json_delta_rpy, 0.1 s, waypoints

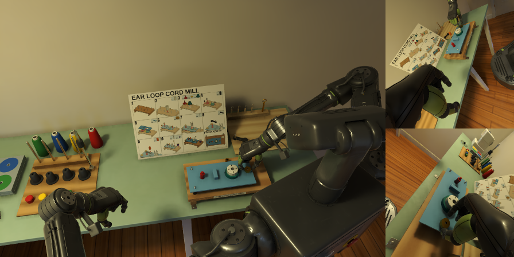R 350 -86 870, 0 -1 -100, 42 91 -1, 18, tips 15 24 124, 15 70 126, 7 44 74, -10 40 66, -22 40 59. L 331 432 996, -1 -1 -100, -40 92 0, 25, tips 15 -19 125, 15 -74 125, 7 -44 74, -10 -41 66, -21 -39 60. Base. Camera -144 405 1770, 63 -32 -71, -48 -88 -3

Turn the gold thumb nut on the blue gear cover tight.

{"right": {"position": {"x": 1.3, "y": 0.0, "z": -0.6}, "rotation": {"roll": 0.0, "pitch": 0.0, "yaw": 31.9}, "grip": 0.20, "thumb": {"thumb_x": -0.8, "thumb_y": 0.0, "thumb_z": 0.1}, "index": {"index_x": -0.1, "index_y": -0.4, "index_z": 0.0}, "middle": {"middle_x": 0.0, "middle_y": 0.1, "middle_z": 0.2}, "ring": {"ring_x": 0.0, "ring_y": -0.1, "ring_z": -0.1}, "little": {"little_x": 0.0, "little_y": 0.1, "little_z": -0.2}}, "left": {"position": {"x": -0.1, "y": -0.7, "z": 0.5}, "rotation": {"roll": -0.1, "pitch": 0.3, "yaw": 0.2}, "thumb": {"thumb_x": 0.3, "thumb_y": -0.4, "thumb_z": -0.3}, "index": {"index_x": 0.0, "index_y": -0.1, "index_z": 0.0}, "middle": {"middle_x": 0.0, "middle_y": 0.0, "middle_z": 0.1}, "ring": {"ring_x": -0.1, "ring_y": 0.1, "ring_z": -0.8}, "little": {"little_x": -0.5, "little_y": 0.1, "little_z": -0.4}}, "base": {"forward": 0.2, "left": 0.1, "turn_left": 0.0}}
